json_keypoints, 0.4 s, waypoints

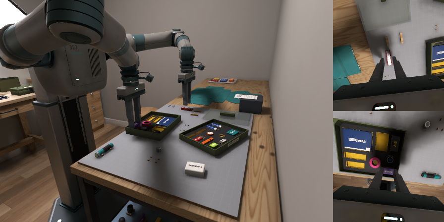R 379 -18 869, 0 -1 -100, 0 -100 1, 37. L 489 322 876, 0 0 -100, -6 -100 0, 31. Base. Camera 838 -605 1180, -43 84 -34, 89 45 -4
{"right": {"points": [378.9, -17.3, 989.2, 379.3, 10.6, 869.1, 379.1, -46.4, 869.4]}, "left": {"points": [489.3, 322.3, 995.9, 487.6, 296.5, 876.0, 490.8, 347.3, 875.8]}, "base": [0.0, 0.0, 0.000]}

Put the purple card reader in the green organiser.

{"right": {"points": [379.1, -17.5, 975.1, 379.6, 5.4, 855.0, 379.5, -41.6, 855.2]}, "left": {"points": [489.5, 320.5, 970.5, 487.7, 295.2, 850.5, 490.9, 346.1, 850.5]}, "base": [0.1, -0.1, 0.000]}
